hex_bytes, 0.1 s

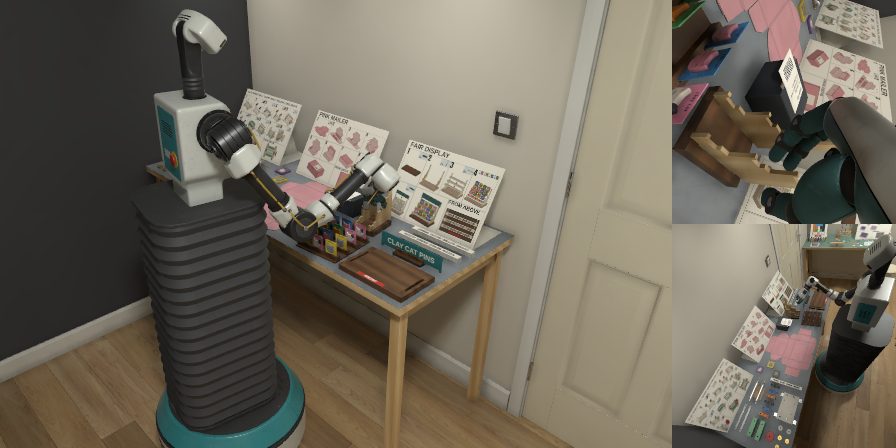R 152 861 1778, 39 81 44, -71 -5 71, 22, tips 15 28 125, 24 65 125, 6 65 126, -10 40 67, -22 39 60. Base. Camera 1798, 0 47 88, 100 0 0

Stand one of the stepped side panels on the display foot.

7F587B8A57EA81A794C47800800800800800800800800800800800800800800800800800800
